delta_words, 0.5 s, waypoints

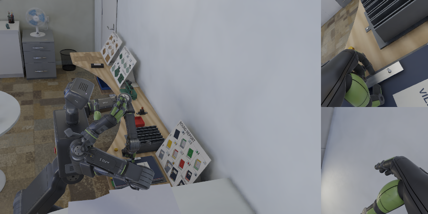R -143 606 1070, 4 -56 83, 90 -34 -27, 96, tips 15 -12 123, 21 106 124, 4 106 125, -13 107 122, -28 104 102. L -54 1294 1527, 7 100 -4, 39 -6 -92, 12, tips 18 -28 107, 18 -65 108, 6 -45 64, -10 -41 58, -22 -41 52. Base. Camera 2117, 5 50 87, 99 -10 0

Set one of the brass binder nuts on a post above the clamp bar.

R right 0 tipaway 0 L left 1 up 11 away 1 open 8t499506500i499493500m500501509r500501508l500500505 B500500500
